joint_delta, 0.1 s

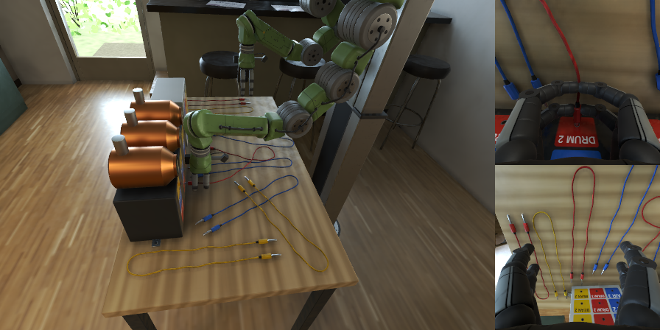R joints -7 -58 95 81 106 163 24, 352 -163 188, 0 0 -100, 0 100 0, 126, tips 18 -74 147, 18 74 147, -18 74 147, -18 -74 147. L joints 11 13 21 66 139 122 38, 557 286 23, 6 -1 -100, -2 100 -1, 0, tips 19 7 130, 18 -4 130, -18 -11 129, -18 12 129. Torso joints 744. Base. Camera 515 921 672, -14 -74 -66, -99 13 6

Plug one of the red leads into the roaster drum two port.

R500504500495500500500500 L499503491507519467517501t500480483i500531472m500529477r500470476 B500500500
